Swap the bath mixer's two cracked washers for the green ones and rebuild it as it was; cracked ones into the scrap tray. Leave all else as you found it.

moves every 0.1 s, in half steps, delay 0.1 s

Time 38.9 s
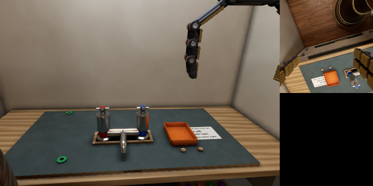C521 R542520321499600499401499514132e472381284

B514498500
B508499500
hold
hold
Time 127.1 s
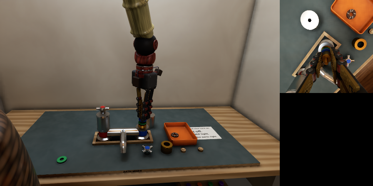C521 R506582406500600500571500430021e476429349

R499508498
R499500498
hold
hold
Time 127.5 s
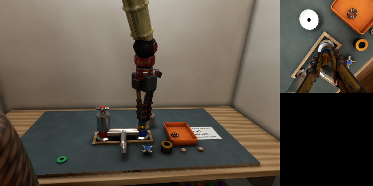C521 R506584406500600500571500430021e477430350

R498500497500500500514
hold
hold
hold
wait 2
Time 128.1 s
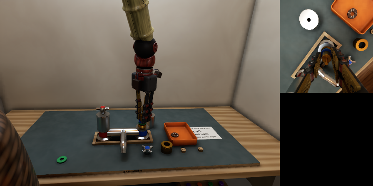C521 R506584406500600500571500430032e477430350

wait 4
R497496499
hold
hold
hold
R496474498
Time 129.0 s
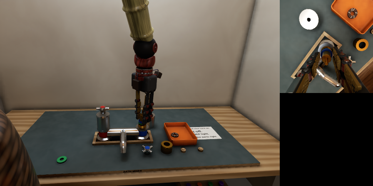C521 R506584406500600500571500430035e477431350

R498452497
R499436498
R501436494500500500523
R514434486500504500500
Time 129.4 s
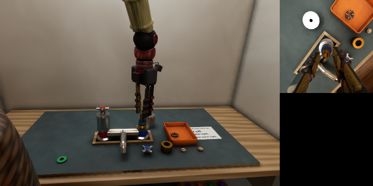C521 R506576406500600500571500430035e475425348

R532438469500508500500
R557464445500514500500
R577494427498520501500
R582534424498520501500
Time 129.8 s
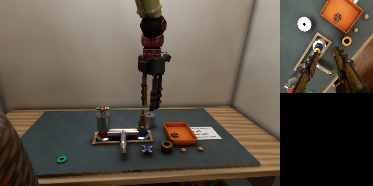C521 R514566398500600501566501425045e477417341

R573564437499518498500
R550592452499514498500
R531602470
R513596484499504498500
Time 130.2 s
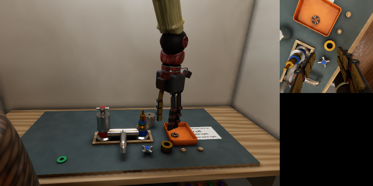C521 R528580387499600500557501418058e488424338

R503576493501502497500
R498542497
hold
R499496498
